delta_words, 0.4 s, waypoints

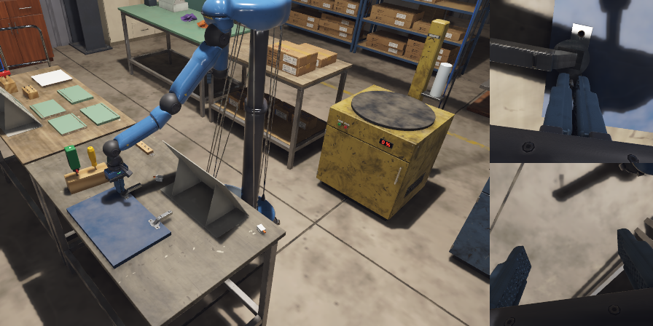R -202 1050 2445, 0 100 0, 0 0 -100, 94. L -529 1125 1317, 0 100 1, -72 0 -69, 8. Base. Camera 1166, 3 59 81, 100 -4 0

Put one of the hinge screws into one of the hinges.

R right 0 L down 6 close 8 B500500500
